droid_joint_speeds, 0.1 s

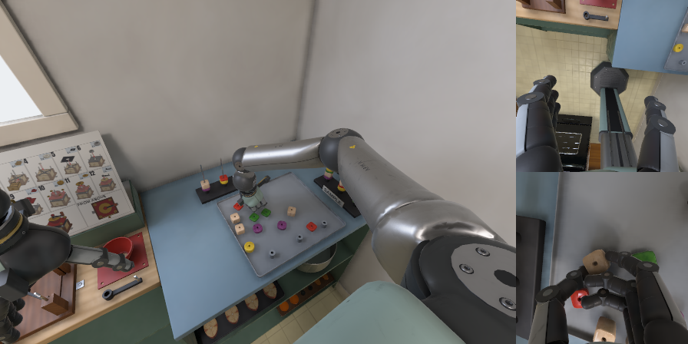R joints 78 36 -105 73 -65 -25 -64, 634 -341 24, 23 -28 -93, -96 -23 -17, 0, tips 0 -28 145, 23 14 147, 0 -15 123, -23 -20 110. L joints 138 34 -112 130 -69 34 -85, 389 133 365, 0 0 -100, 0 -100 0, 126, tips 0 76 145, 23 -74 147, 0 -74 147, -23 -74 147. Torso joints 844. Base. Head -32 42. Camera 127 -45 728, 63 -39 -67, -53 -85 0

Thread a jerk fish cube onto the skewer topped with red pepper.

[0.03, 0.04, 0.01, 0.05, -0.04, 0.00, 0.01, 1.00, 0.000, 0.016, 0.001, 0.000, -0.015, 0.001, 0.000, 0.000, 0.000, 0.000, 0.000, 0.000, 0.00, 0.00, 0.00, 0.00, 0.00, 0.00, 0.00, 0.00, 0.000, 0.000, 0.000, 0.000, 0.000, 0.000, 0.000, 0.000, 0.000, 0.000, 0.000, 0.000, 0.000, 0.000, 0.000, 0.00, 0.00, 0.00]
